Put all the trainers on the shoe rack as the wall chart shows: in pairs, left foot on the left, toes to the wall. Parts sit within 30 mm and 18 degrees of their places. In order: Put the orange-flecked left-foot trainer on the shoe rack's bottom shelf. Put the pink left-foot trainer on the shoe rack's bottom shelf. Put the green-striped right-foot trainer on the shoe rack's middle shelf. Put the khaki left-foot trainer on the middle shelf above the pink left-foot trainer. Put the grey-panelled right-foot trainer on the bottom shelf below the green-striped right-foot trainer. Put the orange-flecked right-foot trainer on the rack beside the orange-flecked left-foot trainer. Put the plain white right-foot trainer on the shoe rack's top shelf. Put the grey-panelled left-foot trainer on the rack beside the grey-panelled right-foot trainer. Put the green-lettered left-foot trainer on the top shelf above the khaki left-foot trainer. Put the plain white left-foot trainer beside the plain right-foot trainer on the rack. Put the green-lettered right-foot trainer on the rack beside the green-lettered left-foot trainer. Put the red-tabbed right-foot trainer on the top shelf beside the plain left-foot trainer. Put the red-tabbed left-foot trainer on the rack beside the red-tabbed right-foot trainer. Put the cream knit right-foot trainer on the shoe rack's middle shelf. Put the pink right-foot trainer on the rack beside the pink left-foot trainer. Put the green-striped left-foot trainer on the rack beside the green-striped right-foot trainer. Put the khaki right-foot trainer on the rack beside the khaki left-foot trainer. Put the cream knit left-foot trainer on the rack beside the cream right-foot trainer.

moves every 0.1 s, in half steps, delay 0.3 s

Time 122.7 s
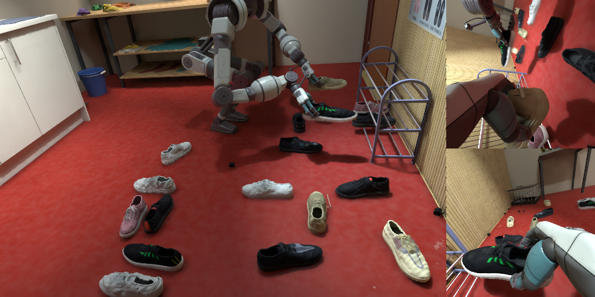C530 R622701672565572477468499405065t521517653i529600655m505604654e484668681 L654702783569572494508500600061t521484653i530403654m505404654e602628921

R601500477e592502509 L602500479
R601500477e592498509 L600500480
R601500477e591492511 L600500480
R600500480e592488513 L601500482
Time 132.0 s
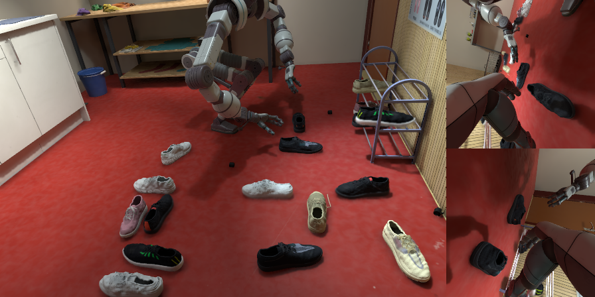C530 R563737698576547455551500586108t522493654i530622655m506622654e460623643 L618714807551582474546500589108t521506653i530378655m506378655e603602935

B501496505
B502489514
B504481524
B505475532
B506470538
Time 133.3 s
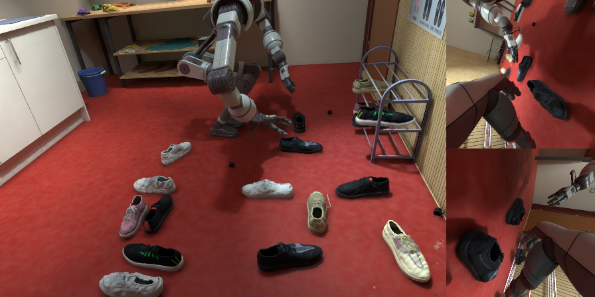C530 R580737693584547472531500595108t522493654i530622655m506622654e490623618 L611714811556582486526500597108t521506653i530378655m506378655e569602933

hold
hold
hold
hold
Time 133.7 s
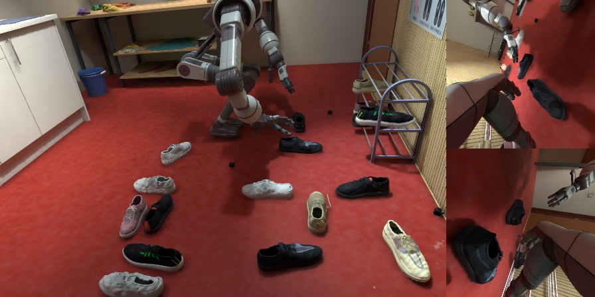C530 R584737692585547477527500596108t522493654i530622655m506622654e498623613 L609714811556582488521499598108t521506653i530378655m506378655e561602931

R500516500
R500536500t500501500i500499500m500498500
R500560502t500504500i500496500m500495500
R500576500t500508500i500493500m500491500
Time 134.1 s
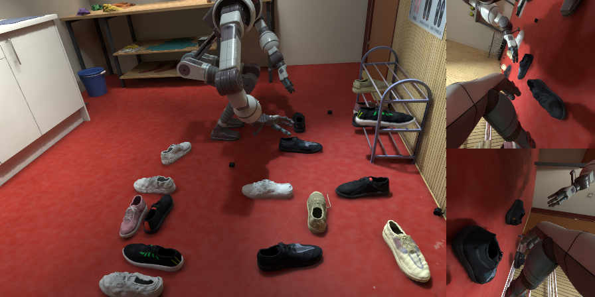C530 R583737693585547476527500596108t522493654i530622655m506622654e498623613 L609714812556582488521500598108t521506653i530378655m506378655e561602931

R500584502t499510500i500491500m500490500
R500580500t499510499i500490499m500489500
R500568500t500510499i500490499m500489500
R500554500t500510500i500490500m500489500e519532522
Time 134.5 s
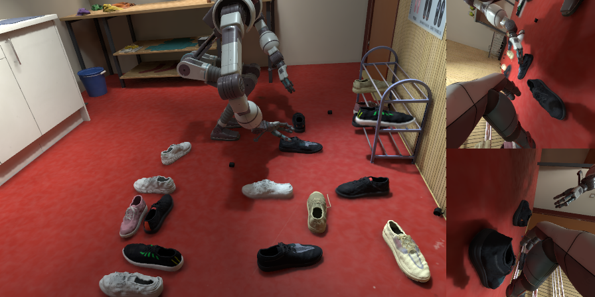C530 R583751693585547477527500596096t522499654i530616655m506615654e499631617 L609714812556582488521500598108t521506653i530378655m506378655e561602931

R500532500t500510500i500490500m500489500e515518513
R500512500t500499500i500489500m500489500
Rt502504500i500497500m500499500
Rt504516500i500492500m500498499
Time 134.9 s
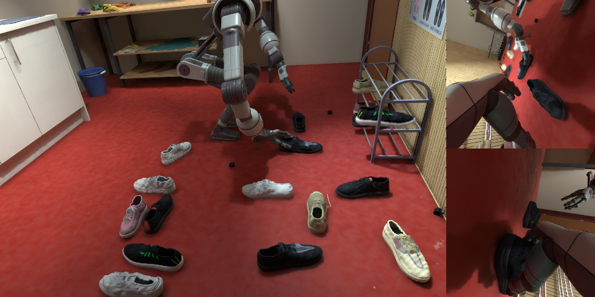C530 R584764693585546477527500596073t520510653i529604654m506602654e503640624 L609714811556582488521500598108t521506653i530378655m506378655e561602931

R498504498t505529498i500488499m500496499
Rt505531497i500484498m500493498
Rt505531496i500480498m500490498
Rm501489498
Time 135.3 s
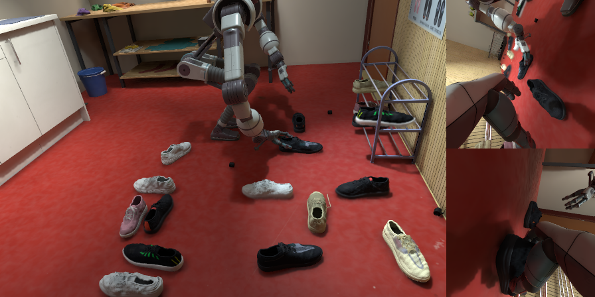C530 R584765693585547476527500596069t519511653i529602655m506599654e503641625 L609714812556582488521500598108t521506653i530378655m506378655e561602931

R498500502
R498492502
R498478500500498500500
R498452500
R500428498
